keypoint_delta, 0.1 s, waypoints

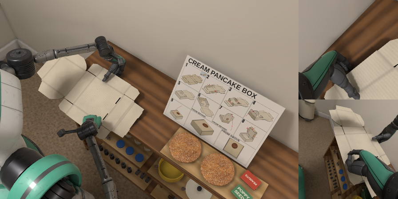R -256 1193 648, 0 100 -1, -13 1 99, 0, tips 33 78 94, 29 109 122, 5 40 64, -10 38 59, -22 37 55. L -162 1161 942, -22 95 -24, -66 -32 -68, 65, tips 14 28 116, 21 -52 124, 4 -54 125, -12 -57 121, -28 -98 106. Base. Camera 1948, 0 82 57, 100 0 0

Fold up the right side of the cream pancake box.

R500500499i500500500m500500501r500499500l501500501 L495503493498498498504500504t500500500i500500500m500500500r500500500l500498499 B500500500
